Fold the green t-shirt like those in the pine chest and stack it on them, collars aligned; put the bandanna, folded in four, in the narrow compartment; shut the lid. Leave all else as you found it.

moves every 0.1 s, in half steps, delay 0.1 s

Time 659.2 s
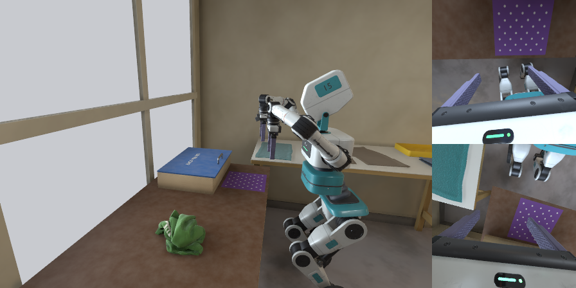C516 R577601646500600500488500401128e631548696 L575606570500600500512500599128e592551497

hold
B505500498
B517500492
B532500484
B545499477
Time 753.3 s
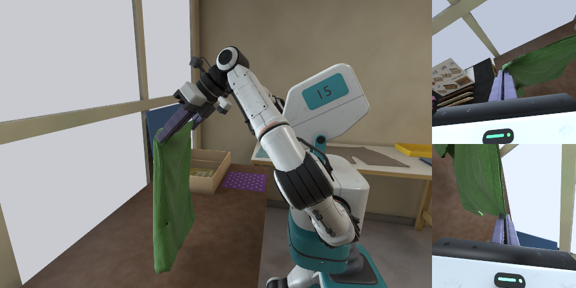C516 R473548477437577511437441550003e562533516 L461541404431571513541523588003e538545350

hold
hold
hold
hold
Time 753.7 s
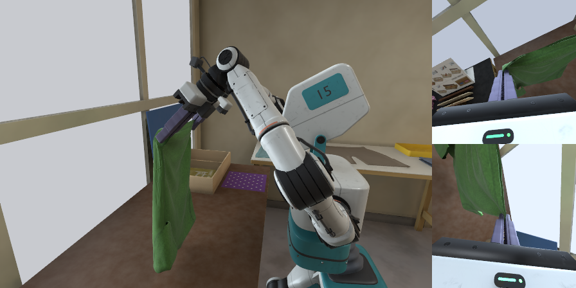C516 R473548477437577511437441550003e562533516 L461541404431571513541523588003e538545350

hold
hold
hold
hold
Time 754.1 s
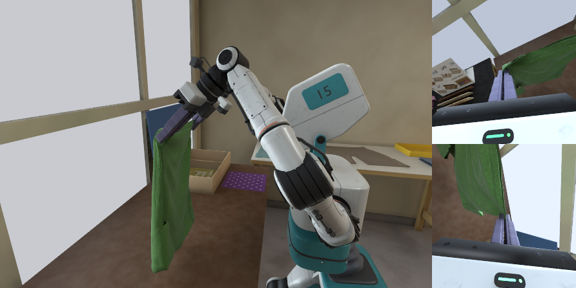C516 R473548477437577511437441550003e562533516 L461541404431571513541523588003e538545350

hold
hold
hold
hold
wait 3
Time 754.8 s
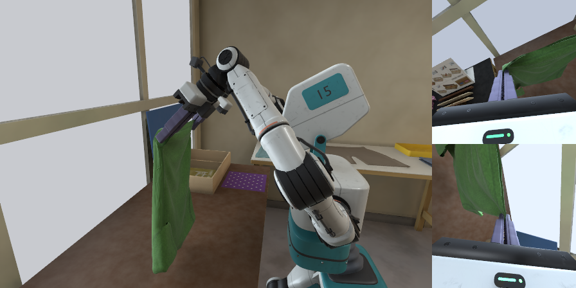C516 R473548477437577511437441550003e562533516 L461541404431571513541523588003e538545350

hold
hold
hold
hold
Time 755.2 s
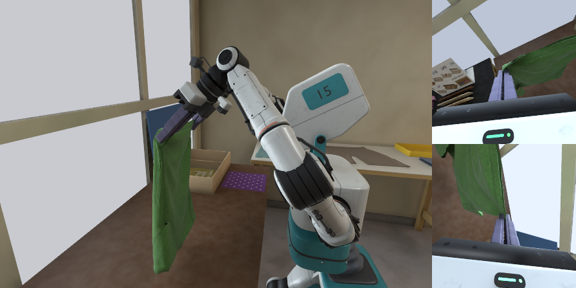C516 R473548477437577511437441550003e562533516 L461541404431571513541523588003e538545350

hold
hold
hold
hold
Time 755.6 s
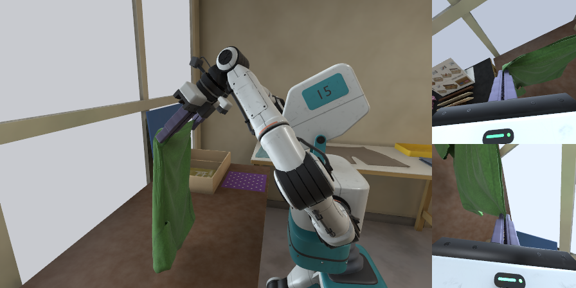C516 R473548477437577511437441550003e562533516 L461541404431571513541523588003e538545350

hold
hold
R523492509502500498500 L517500513498504498500
R546486520 L534498523495508495500
R557482526502500498500 L543496529493510495500
